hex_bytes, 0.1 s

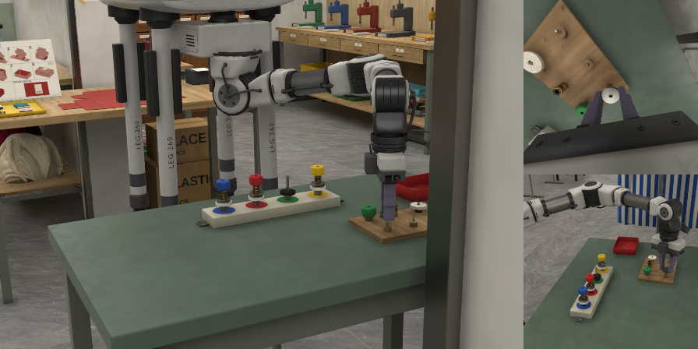R 231 446 1323, 0 100 -1, -4 -1 -100, 29. Base. Camera 500, -1 27 96, 100 3 0

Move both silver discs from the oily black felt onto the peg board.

8037FC820800800800D25800800800
